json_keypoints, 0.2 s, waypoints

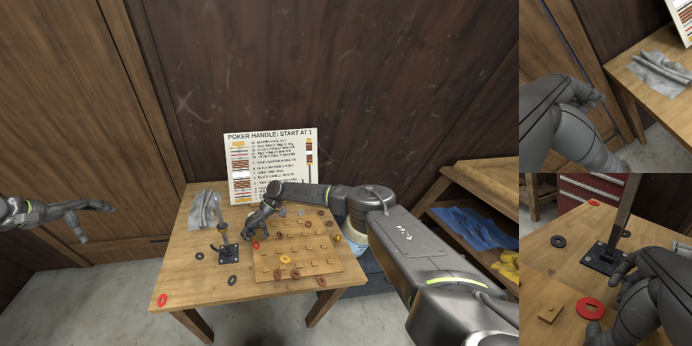R 478 -73 29, -44 4 -90, 4 100 2, 28, tips 13 10 93, 14 65 91, 6 37 61, -8 34 54, -18 33 49. L 521 371 202, -9 -33 -94, -97 26 0, 81, tips 13 10 103, 18 -89 104, 3 -90 105, -11 -90 102, -24 -88 86. Base. Camera 138 -16 621, 76 -16 -62, -21 -98 0
{"right": {"points": [530.3, -77.5, 137.2, 476.9, -97.1, 28.8, 478.7, -49.1, 29.9], "thumb": [13.0, 10.2, 93.3], "index": [13.8, 64.6, 90.9], "middle": [5.6, 37.0, 61.2], "ring": [-8.1, 33.7, 54.4], "little": [-18.1, 33.1, 49.4]}, "left": {"points": [531.9, 409.9, 314.4, 472.7, 383.5, 201.6, 569.9, 357.7, 201.4], "thumb": [12.6, 10.3, 103.3], "index": [17.7, -89.0, 104.2], "middle": [3.4, -89.5, 105.2], "ring": [-10.5, -90.1, 102.1], "little": [-23.7, -87.9, 85.7]}, "base": [0.0, 0.0, 0.000]}

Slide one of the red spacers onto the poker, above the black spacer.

{"right": {"points": [527.3, -76.8, 130.5, 473.9, -95.3, 22.2, 475.6, -49.6, 23.2], "thumb": [13.0, 12.2, 90.3], "index": [13.8, 62.6, 90.9], "middle": [5.6, 36.0, 61.2], "ring": [-9.1, 33.7, 54.4], "little": [-17.2, 33.1, 49.8]}, "left": {"points": [532.0, 409.6, 314.4, 472.8, 383.3, 201.6, 570.0, 357.5, 201.4]}, "base": [0.0, 0.2, 0.000]}
